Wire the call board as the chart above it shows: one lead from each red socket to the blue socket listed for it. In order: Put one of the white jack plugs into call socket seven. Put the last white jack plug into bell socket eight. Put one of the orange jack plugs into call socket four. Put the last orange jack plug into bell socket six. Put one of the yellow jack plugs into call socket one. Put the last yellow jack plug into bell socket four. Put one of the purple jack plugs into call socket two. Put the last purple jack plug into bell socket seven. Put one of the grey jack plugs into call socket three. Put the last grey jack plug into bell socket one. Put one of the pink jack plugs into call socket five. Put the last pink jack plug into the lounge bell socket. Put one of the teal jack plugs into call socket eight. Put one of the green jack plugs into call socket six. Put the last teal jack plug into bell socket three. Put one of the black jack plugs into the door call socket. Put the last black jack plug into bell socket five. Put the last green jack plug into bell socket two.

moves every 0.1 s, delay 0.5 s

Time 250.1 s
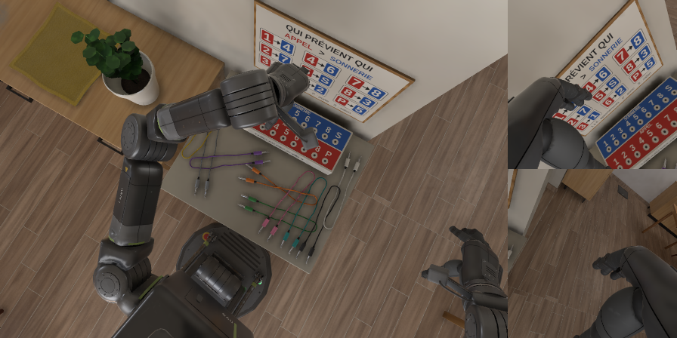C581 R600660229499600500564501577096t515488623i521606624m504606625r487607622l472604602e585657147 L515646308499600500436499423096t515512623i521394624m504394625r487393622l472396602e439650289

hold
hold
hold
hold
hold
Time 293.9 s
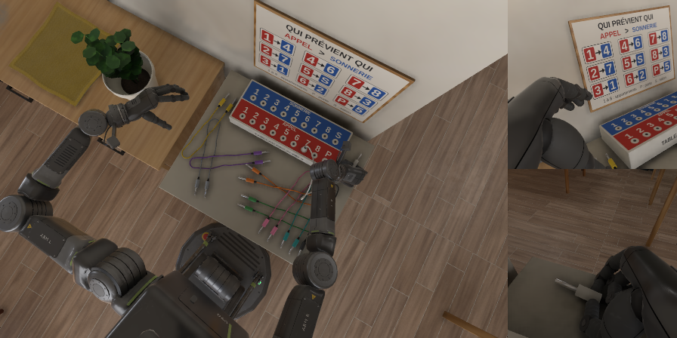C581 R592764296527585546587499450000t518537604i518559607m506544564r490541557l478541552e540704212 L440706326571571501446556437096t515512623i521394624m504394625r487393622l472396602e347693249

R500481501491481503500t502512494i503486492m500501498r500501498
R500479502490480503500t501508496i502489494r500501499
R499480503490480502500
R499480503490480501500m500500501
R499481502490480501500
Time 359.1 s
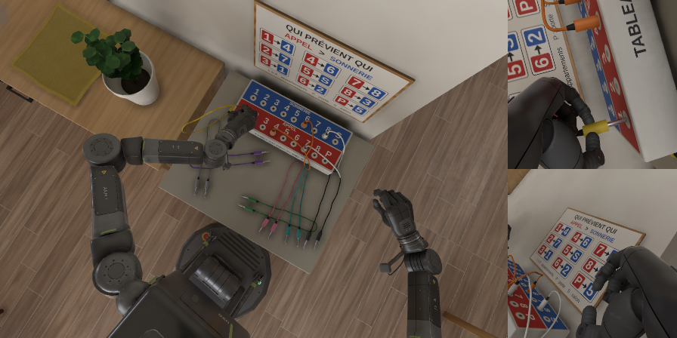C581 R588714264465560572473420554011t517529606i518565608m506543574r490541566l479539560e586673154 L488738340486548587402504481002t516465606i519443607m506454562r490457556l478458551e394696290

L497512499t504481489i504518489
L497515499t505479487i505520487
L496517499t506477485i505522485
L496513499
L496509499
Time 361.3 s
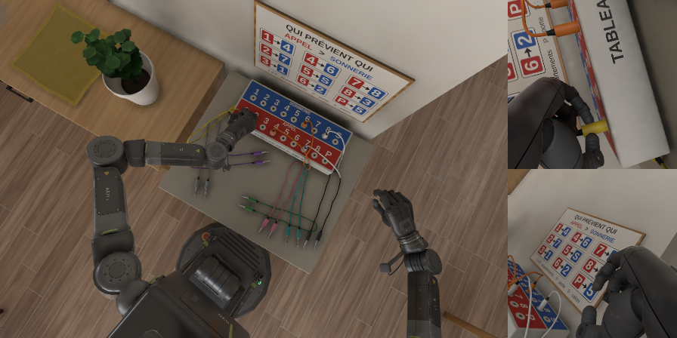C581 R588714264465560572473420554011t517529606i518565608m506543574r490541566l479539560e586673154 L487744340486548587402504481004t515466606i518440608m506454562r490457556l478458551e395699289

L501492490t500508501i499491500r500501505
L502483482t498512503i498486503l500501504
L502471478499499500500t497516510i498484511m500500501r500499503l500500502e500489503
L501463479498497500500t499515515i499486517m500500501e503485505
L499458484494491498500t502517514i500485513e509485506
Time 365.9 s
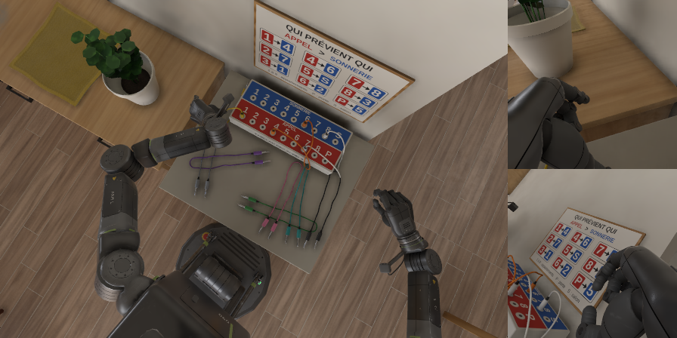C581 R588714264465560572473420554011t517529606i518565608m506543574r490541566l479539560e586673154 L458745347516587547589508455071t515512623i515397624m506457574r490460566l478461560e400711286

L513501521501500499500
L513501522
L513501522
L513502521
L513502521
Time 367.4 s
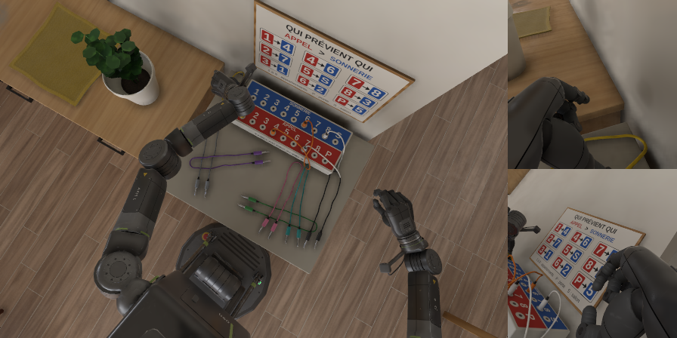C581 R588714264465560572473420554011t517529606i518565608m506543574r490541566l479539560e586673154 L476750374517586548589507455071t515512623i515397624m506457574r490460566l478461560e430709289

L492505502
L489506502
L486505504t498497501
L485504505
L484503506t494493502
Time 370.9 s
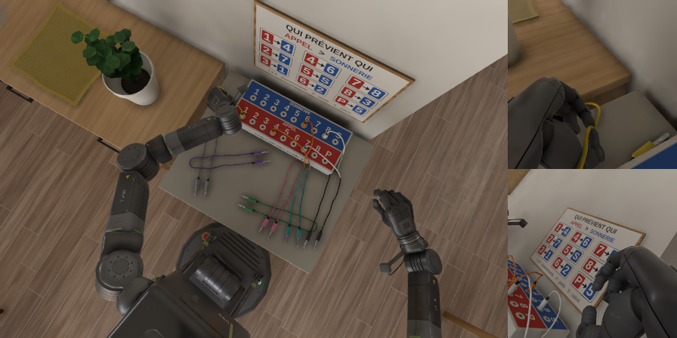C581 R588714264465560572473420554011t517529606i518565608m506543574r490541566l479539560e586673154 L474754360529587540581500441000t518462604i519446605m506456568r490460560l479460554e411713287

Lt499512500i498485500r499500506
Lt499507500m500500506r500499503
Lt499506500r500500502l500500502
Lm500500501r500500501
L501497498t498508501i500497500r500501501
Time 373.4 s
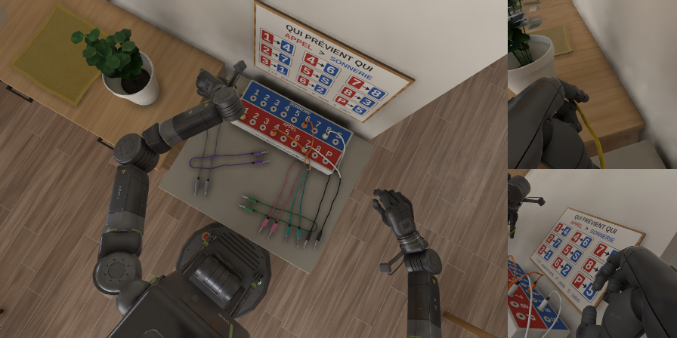C581 R588714264465560572473420554011t517529606i518565608m506543574r490541566l479539560e586673154 L468724361517586547589508455074t516514622i515394624m506457574r490460566l479461560e414702292

Lt500499500
Lt500503500
Lt499505500
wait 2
L499496499497501501500
L499494499494502502500
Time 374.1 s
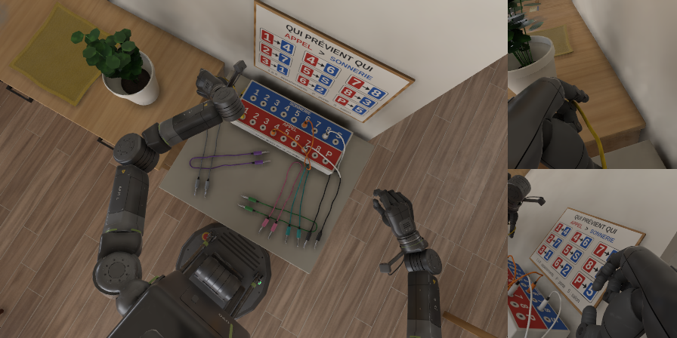C581 R588714264465560572473420554011t517529606i518565608m506543574r490541566l479539560e586673154 L468723361517586547589508455067t516508623i515394624m506457574r490460566l479461560e414702292

L498492499491502503500
L497491499488503504500t501500500
L497489499487504505500
L497488498486504506500
L498488498485503506500
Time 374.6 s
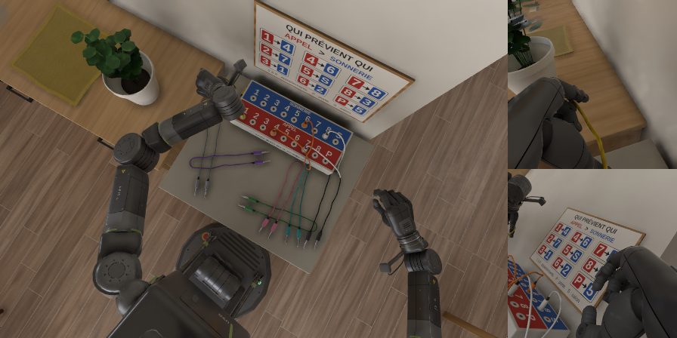C581 R588714264465560572473420554011t517529606i518565608m506543574r490541566l479539560e586673154 L467723361516588545588507454072t515512623i515394624m506457574r490460566l479461560e414701292

L498489498486503506500
L498491498488503506500e514483503
L498492499490503506500e511481503
L498493499492502505500e509482502
L498494499494501503500e507486501
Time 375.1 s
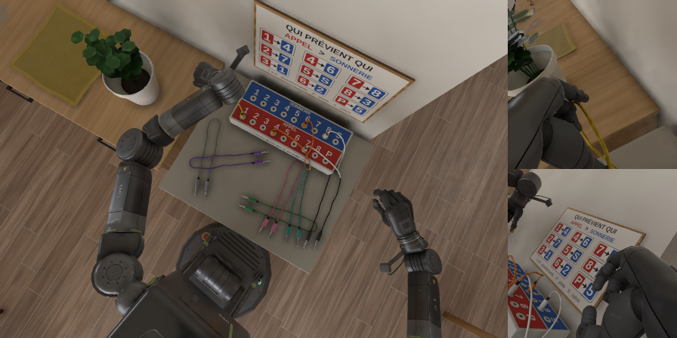C581 R588714264465560572473420554011t517529606i518565608m506543574r490541566l479539560e586673154 L466718360510597522585503447072t515512623i515394624m506457574r490460566l479461560e418695294

L499496499497501501500e504491501
hold
L499499499500500500500
hold
hold
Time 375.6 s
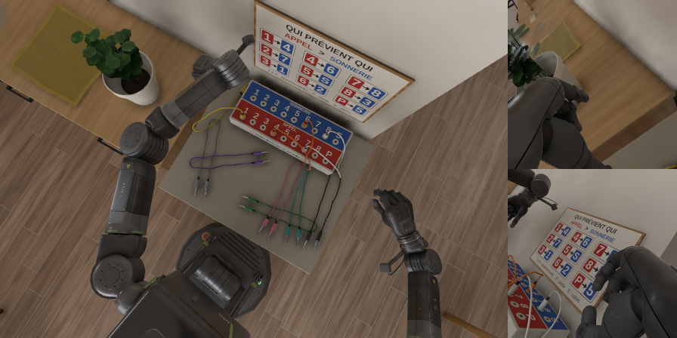C581 R588714264465560572473420554011t517529606i518565608m506543574r490541566l479539560e586673154 L465715359501600502582501443072t516512623i515394624m506457574r490460566l479461560e425686295

hold
hold
L503500505502500499500
L506502512505499497500
L509506516508498496500
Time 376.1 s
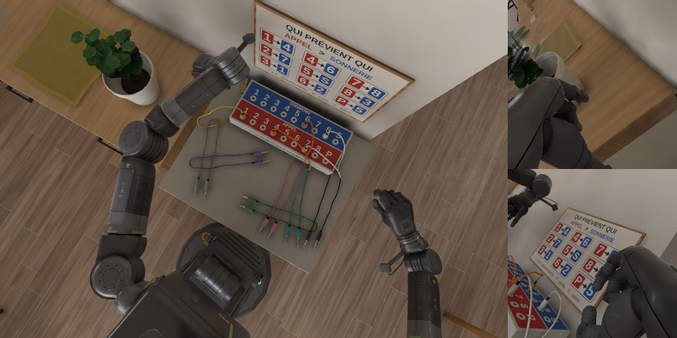C581 R588714264465560572473420554011t517529606i518565608m506543574r490541566l479539560e586673154 L465714358500600500582500443072t516512623i515394624m506457574r490460566l479461560e425684296

L510511517509497496500
L510520515510497495500
L507528513512497494500
L505533508513497494500
L502534504513497494500
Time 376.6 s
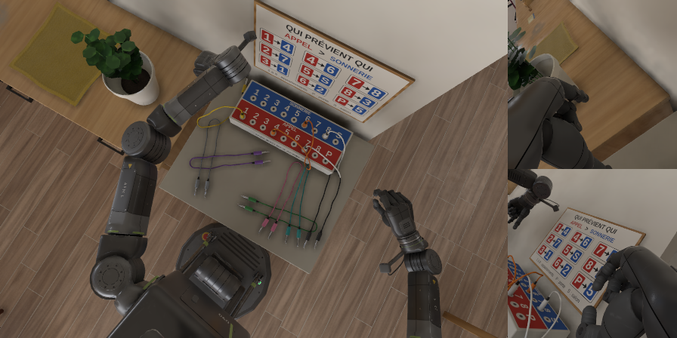C581 R588714264465560572473420554011t517529606i518565608m506543574r490541566l479539560e586673154 L467715362503600505582500443072t516512623i515394624m506457574r490460566l479461560e427684295

L501534502512497495500
L500533500512497495500
L500530499511497496500e492517496
L499526498509498497500
L500519498507498497500
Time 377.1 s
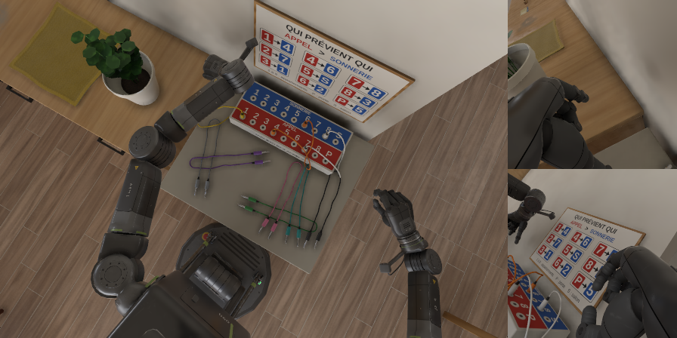C581 R588714264465560572473420554011t517529606i518565608m506543574r490541566l479539560e586673154 L472729370511596525586504449072t516512623i515394624m506457574r490460566l479461560e428692294

L499515498505498498500
L499507499503499499500
hold
hold
L500499499
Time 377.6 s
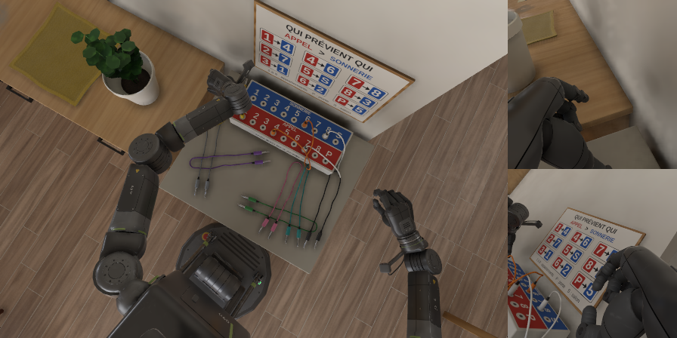C581 R588714264465560572473420554011t517529606i518565608m506543574r490541566l479539560e586673154 L472745371516588544588507454072t516512623i515394624m506457574r490460566l479461560e423703292

hold
L502501502
L504504505
L507508506
L508510508
L508510508
L507511506
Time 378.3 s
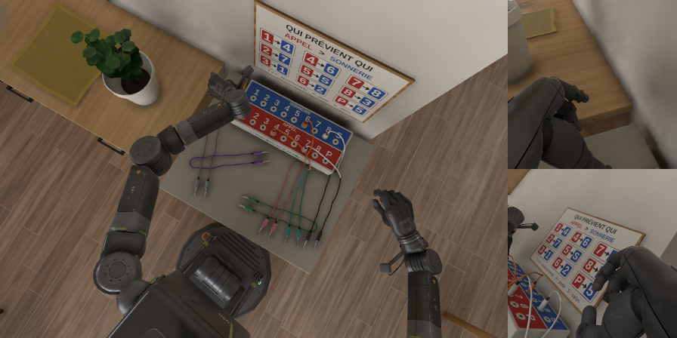C581 R588714264465560572473420554011t517529606i518565608m506543574r490541566l479539560e586673154 L472748371516586548589508455072t516512623i515394624m506457574r490460566l479461560e423705291

L505511503
L501510500
L497507496
L493504492
L490502490t497498500
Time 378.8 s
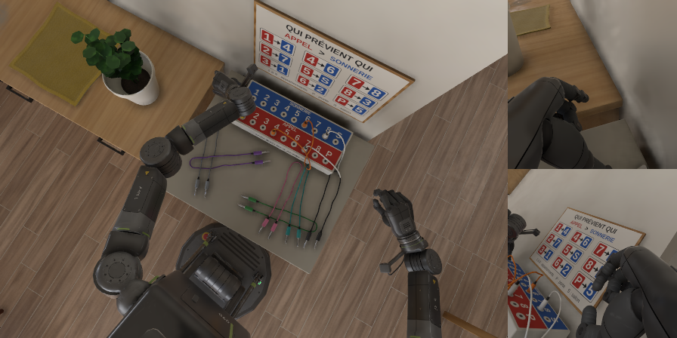C581 R588714264465560572473420554011t517529606i518565608m506543574r490541566l479539560e586673154 L476753375516586547589508455072t516512623i515394624m506457574r490460566l479461560e431706290

L489500491
L488499494t499499500
L487498497
L486499499
L485499501
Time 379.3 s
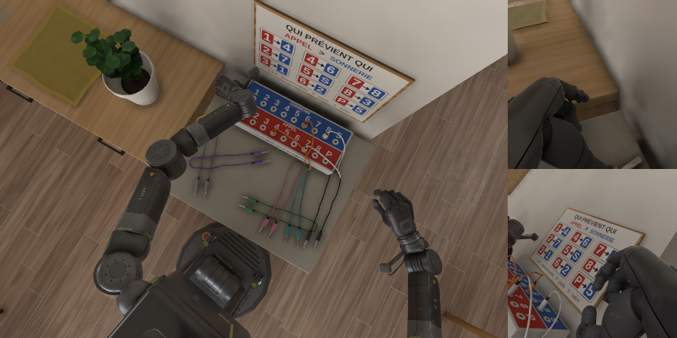C581 R588714264465560572473420554011t517529606i518565608m506543574r490541566l479539560e586673154 L477758375517586548589507455073t517513623i515394624m506457574r490460566l479461560e432708289

L486499503
L486499503e490496502
L488499502
L491498501
L495497500
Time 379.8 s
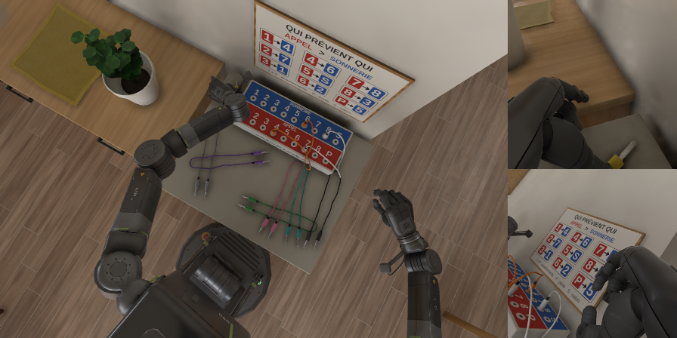C581 R588714264465560572473420554011t517529606i518565608m506543574r490541566l479539560e586673154 L470758372516586548589508455072t515512623i515394624m506457574r490460566l479461560e424709289

L498495500500500499500t500496502i500502501
L500493499500501499500i500508502
L502492497499501499500i500511502
L503492496i500511500
L504493495500501499500i500505499
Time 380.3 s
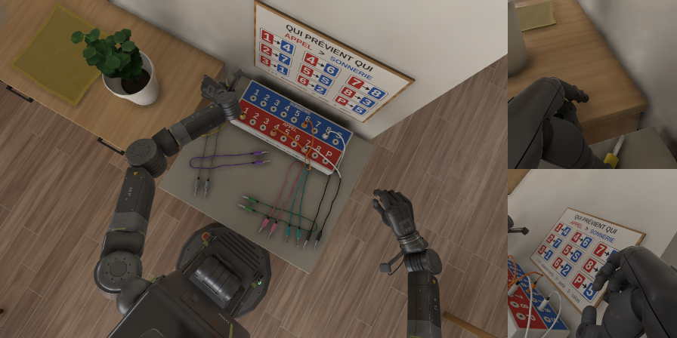C581 R588714264465560572473420554011t517529606i518565608m506543574r490541566l479539560e586673154 L464758373516586548589508455072t515512623i515394624m506457574r490460566l479461560e418708290

L505495494500501499500i500503498
L505497494499501499500i500506490
L506498493499501498500i501510484
L506499493i501510484
L506500493500501499500i501509491
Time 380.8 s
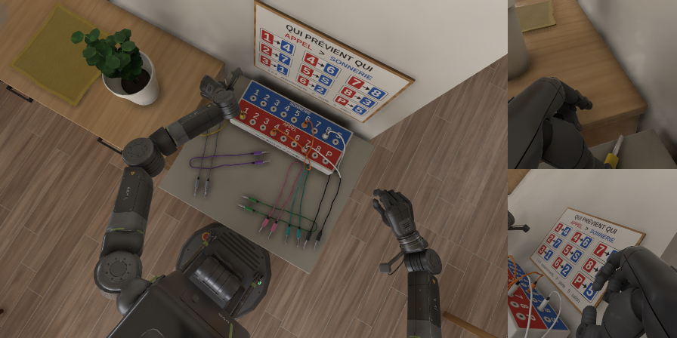C581 R588714264465560572473420554011t517529606i518565608m506543574r490541566l479539560e586673154 L465756373518587547589506455061t515508624i515408627m506457574r490460566l479461560e417708290

L506501493499501499500i501510497
L505502494499501499500i501510499
L506502494499501499500i501506500
L505502494t500499500i500501499
L504501495500500499500t500486502i501505497m500500499r500500499l500499499
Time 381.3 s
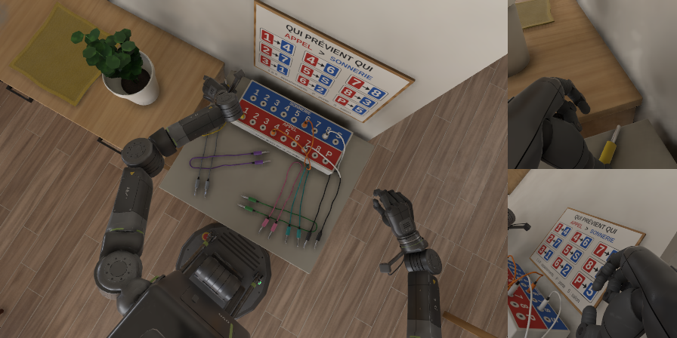C581 R588714264465560572473420554011t517529606i518565608m506543574r490541566l479539560e586673154 L468754370521587546588503453055t515508624i516420613m506457574r490460566l479461560e416708290

L503500496500500499500t500498500i500502500m499500500r500499500l500499500
L503500497500501499500t500496499i500502501m499500500r500500501
L501500498t500496498m500500501r500500501
Lt500491495
Lt500491492
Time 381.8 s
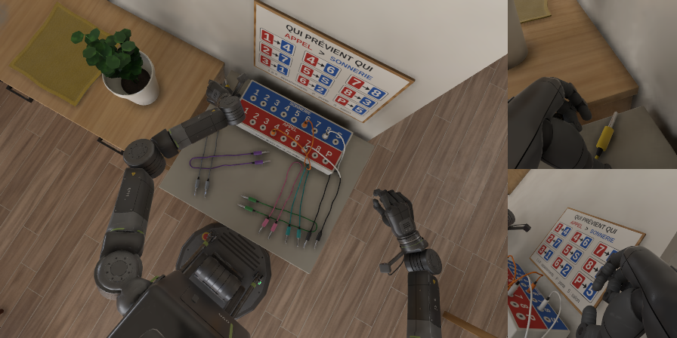C581 R588714264465560572473420554011t517529606i518565608m506543574r490541566l479539560e586673154 L471756367523587544587501452048t515508624i517432608m506457574r490460566l479461560e417709289

Lt500489485
Lt501487486
Lt501489490
Lt501491496
Lt501490499
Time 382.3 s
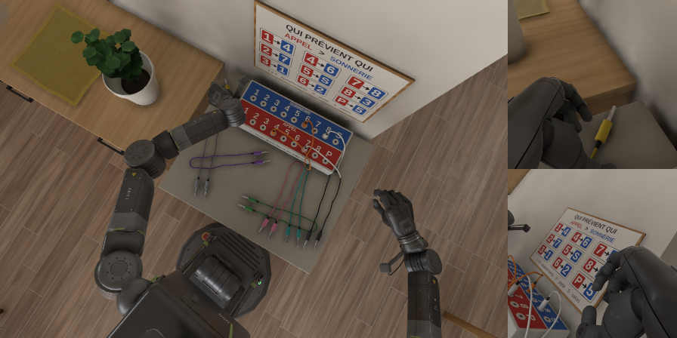C581 R588714264465560572473420554011t517529606i518565608m506543574r490541566l479539560e586673154 L473757366524587544587500451036t515496623i517435608m506457574r490460567l479460560e417710289

Lt500494498i501509496m500500498r500500498l500500499
Lt500501500i500501500m500499500r500500499l500501500
Lt501498501i500498501
L500499499500499500500t500498501m500500501r500500501
L500499499499495500500t500497500
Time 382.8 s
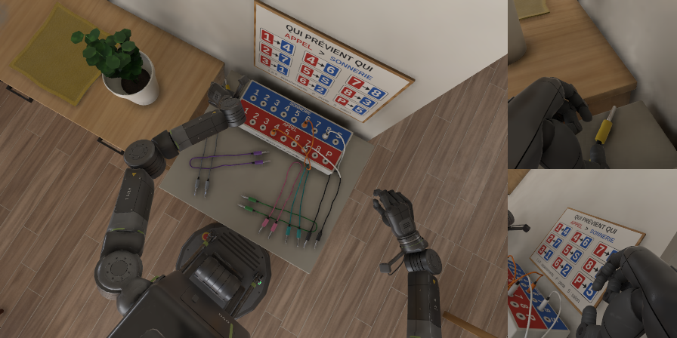C581 R588714264465560572473420554011t517529606i518565608m506543574r490541566l479539560e586673154 L473757366524587544587500451018t517479606i517435608m506457575r490460567l479460560e417710289

L500500500499491500500
L501501502499488500500
L501502503498486500500
L501502503498484501500
L501502502499484501500
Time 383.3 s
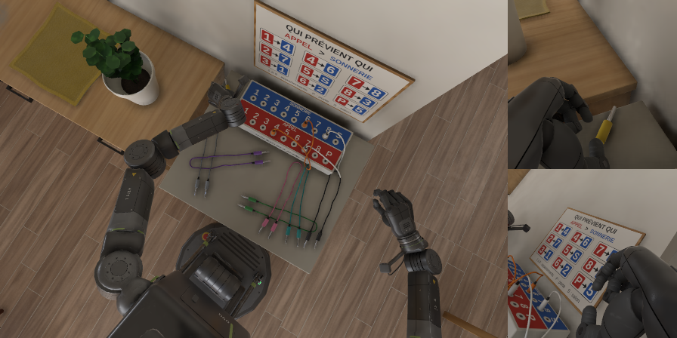C581 R588714264465560572473420554011t517529606i518565608m506543574r490541566l479539560e586673154 L473757366524587544587500451012t517472607i518435608m506456574r490460566l479461560e417710289

L502503502499485501500
L501504503499486501500
L501506502499490501500
L499508501499494500500
L498511501500498500500
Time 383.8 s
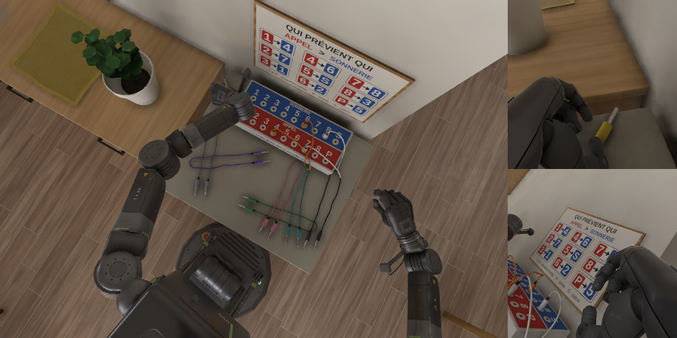C581 R588714264465560572473420554011t517529606i518565608m506543574r490541566l479539560e586673154 L473758367515588545595499469011t517471606i518435608m506457574r490460566l479461560e430709288

L498512500
hold
L498503498
Lt500496500i500505500
hold
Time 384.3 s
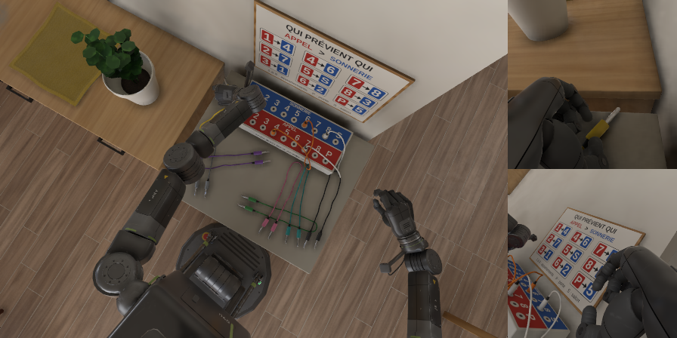C581 R588714264465560572473420554011t517529606i518565608m506543574r490541566l479539560e586673154 L473762369503589545600500493011t517471606i518435608m506457574r490460566l479461560e448705285

Li500505500
Lt499497500i500505500
Lt500498499i501504499r500500499
Lt501488494i503512493m500500497r500500497l500499498
Lt502479488i504519487l501500497
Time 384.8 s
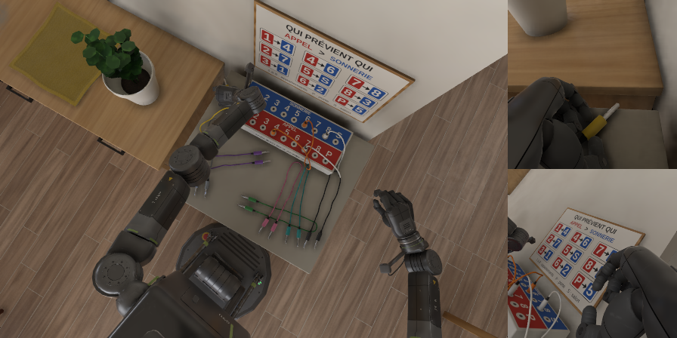C581 R588714264465560572473420554011t517529606i518565608m506543574r490541566l479539560e586673154 L473764369503589546600500493010t518471606i518436608m506457574r490460566l479461560e452704284

Lt502478488i503519487m500500497r500500497l501499497
Lt503478488i503521486m500500497r500500497l501499497
Lm500500497r500500497
Lm500500497r500500497l500500498
Lm500500497r500500497l500500498
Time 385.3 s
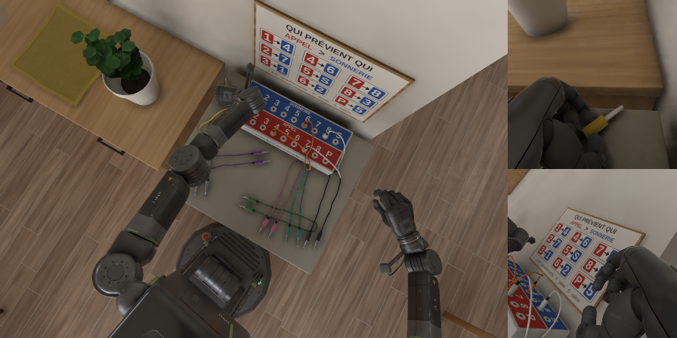C581 R588714264465560572473420554011t517529606i518565608m506543574r490541566l479539560e586673154 L473764369503589545600500493003t518467605i519442607m506457574r490460565l479461559e452705284

hold
L498500499499502500500m500500497r500499497l500499498
L499496499496506500500
L499490499494510500500
L500484499493513501500t504481489i504521486m500499498r499499499l500499498
